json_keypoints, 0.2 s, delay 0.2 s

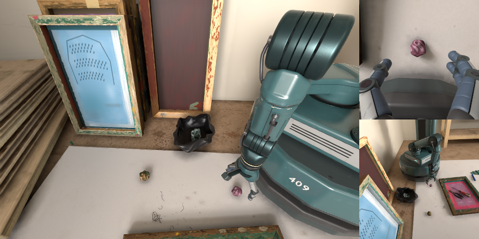R 121 305 78, 0 -1 -100, 96 -27 0, 86, tips 0 -50 123, 10 50 123, -10 50 123. Camera 42 639 622, 57 -49 -66, -66 -75 -1
{"arm": {"points": [120.4, 305.8, 198.0, 69.8, 319.4, 77.7, 171.9, 290.9, 78.3], "thumb": [0.0, -50.5, 122.6], "index": [9.7, 49.9, 123.2], "middle": [-9.7, 50.1, 122.9]}}

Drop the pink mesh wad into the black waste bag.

{"arm": {"points": [121.2, 304.8, 159.8, 84.5, 315.5, 40.0, 157.0, 294.6, 39.6], "thumb": [0.0, -37.3, 121.7], "index": [9.7, 30.4, 123.2], "middle": [-9.7, 29.8, 122.9]}}
